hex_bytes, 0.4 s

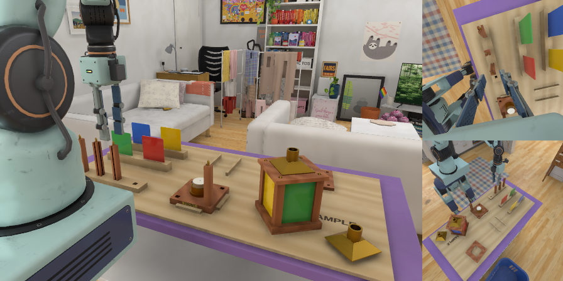R -257 238 734, 0 100 0, 41 0 91, 40. Base. Camera 406, 0 34 94, 100 0 0

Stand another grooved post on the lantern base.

80280095B800800800B55800800800
